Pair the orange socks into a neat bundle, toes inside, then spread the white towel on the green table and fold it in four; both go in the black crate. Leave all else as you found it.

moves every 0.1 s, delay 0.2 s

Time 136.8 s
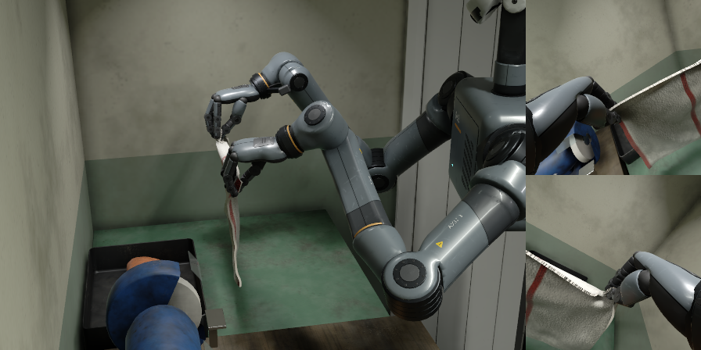C523 R469650665464592481408462491000t515539623i524548624m506552626r487548621e567683683 L484650590463591517593537504000t517460624i524446626m506450626r487452621e558665514

hold
hold
hold
hold
R492502499 L493503498500500499500
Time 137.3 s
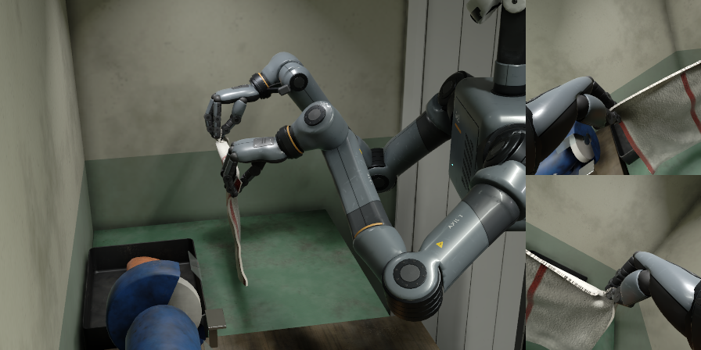C523 R469650665464592481408462491000t515539623i524548624m506552626r487548621e567683683 L483650589463591517593537505000t517460624i524446626m506450626r487452621e558665514

R483505498501500499500 L483506497
R469510495501500498500 L469510495500500499500
R461514494500500498500 L461514493500500498500
R469519495500500498500 L469519494
R485523498 L485524496500500499500
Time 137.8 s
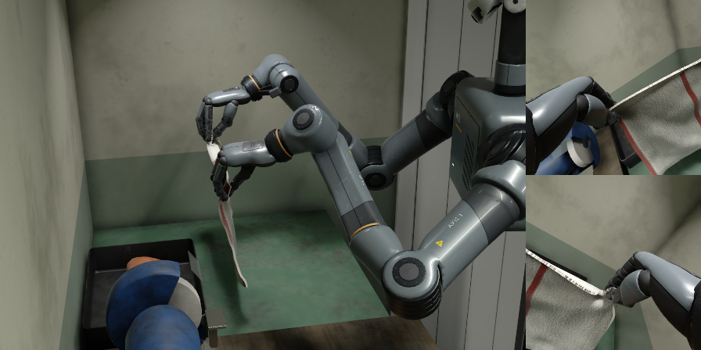C523 R462652664466592482407464490000t515539623i524548624m506552626r487548621e564680682 L476653588464592517593536504000t517460624i524446626m506450626r487452621e557665515

R509527502 L510528500e513511493
R529531505 L529531504
R537532506 L537533506500501501500
R536532507500500501500 L537533506499501502500
R532533506500500502500 L534533505498501502500
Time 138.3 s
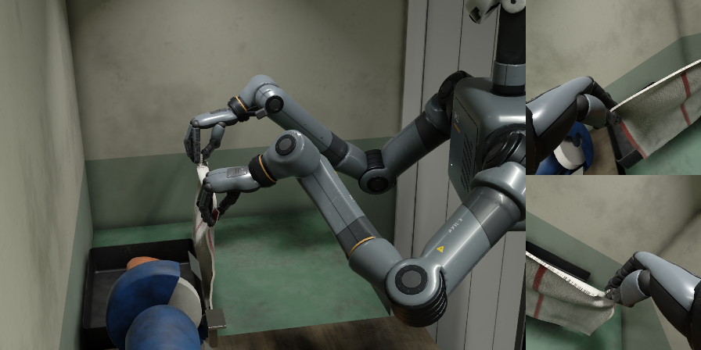C523 R457665663468593482407466490000t515540623i524548624m506552626r487548621e568684681 L471665587466593516594534504000t517460624i524446626m506450626r487452621e562669513

R530534506500501503500 L531533505498501502500
R531533506500501503500 L531533505497502502500e524512491
R531531505500500502500 L532532505497502503500e523510491
R531532505500500502500 L532532505498501503500e524510493
R530532506500501502500 L531532504498501502500
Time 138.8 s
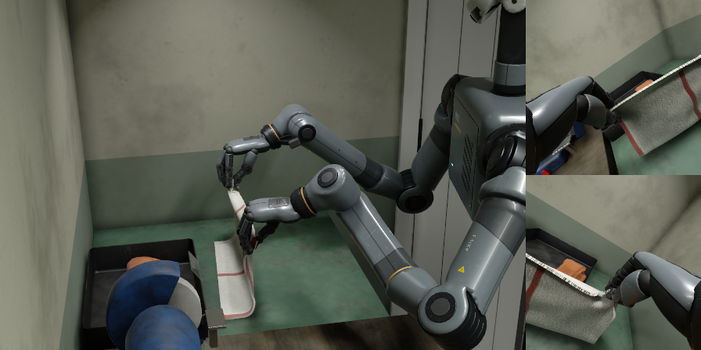C523 R476684666464591481408462491000t515539623i524548624m506552626r487548621e592697681 L492684591462592514592538501000t517459624i524446626m506450626r487452621e576679509

R528530506500501502500 L529531504497502502500
R526529505500500502500 L527529504496502501500
R525527504 L524527504496502501500
R523525504 L523526504497503500500
R522525504 L522525503497503500500e512502497
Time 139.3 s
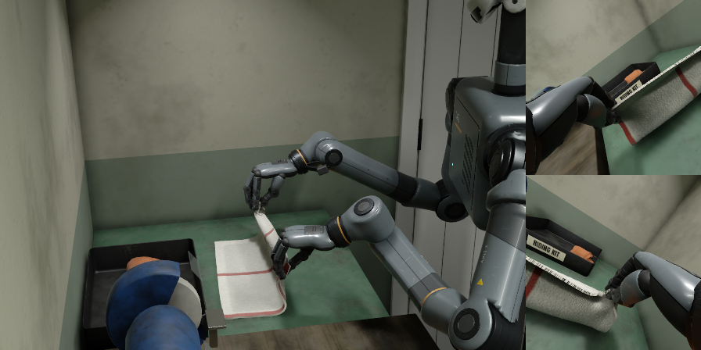C523 R492701669460590481410458492000t515539623i524548624m506552626r487548621e615701678 L508701594458590510591542496000t517459624i524446626m506450626r487452621e588684507

R523525504 L522525503496502500500e510502498
R522522504 L521522503497502500500
R520518504 L519518503498501500500
R517513504 L516514502498501500500
R514509504 L514511501
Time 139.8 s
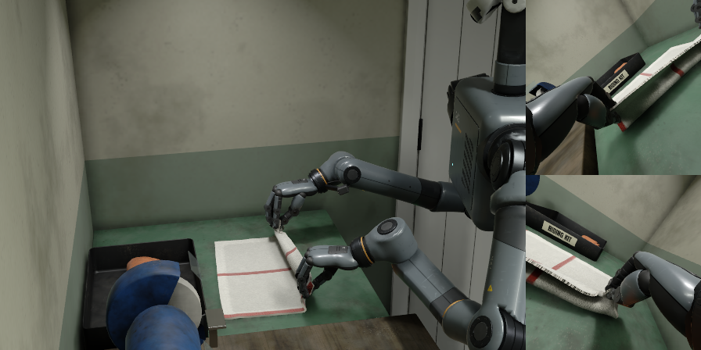C523 R504714672460590481410458492000t515539623i524548624m506552626r487548621e632700677 L520714597458590506590543490000t517459624i524446626m506450626r487452621e596686507

R511506503 L510507501
R507504502 L506504500
R504502501
hold
hold
